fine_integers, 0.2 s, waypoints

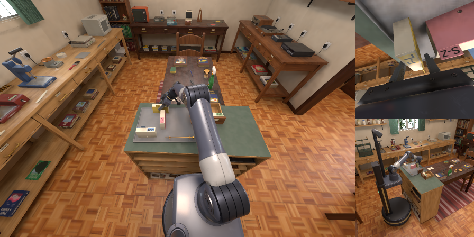R 668 307 932, 1 63 -78, -100 1 0, 52. Base. Head 1 51. Camera 18 156 1598, 62 1 -78, 2 -100 0
66841,30709,93181,-18162,18341,6467,5221,0,0,0,212,8980

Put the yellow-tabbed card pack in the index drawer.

66837,30688,93208,-18163,18338,6465,2696,-15,8,1,200,8960
